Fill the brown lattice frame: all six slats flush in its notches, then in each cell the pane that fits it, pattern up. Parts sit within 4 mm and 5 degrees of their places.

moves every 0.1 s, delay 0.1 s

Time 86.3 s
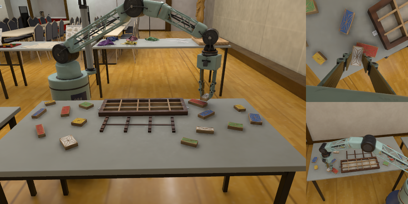C523 R575624569502600499422502562043e469492608

R445498500501510503500
R445498500501510503500
R447500500501509503500
R446500500501509503500
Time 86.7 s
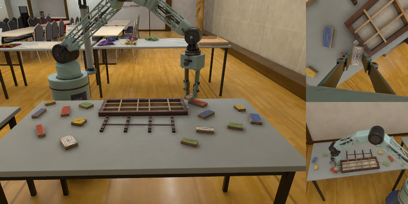C523 R551624569502600499432502573043e455475608

R445500500501510503500
R445500500501510502500
R446501500501510502500
R446501500501510502500
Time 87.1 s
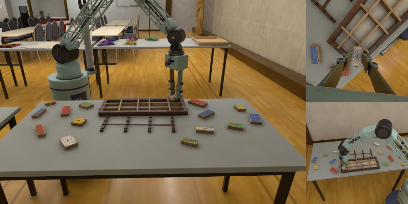C523 R527624569503600499444502583043e442462608

R446500500500510503500
R446500499500510502500
R446501499500510501500
R446501499500509501500
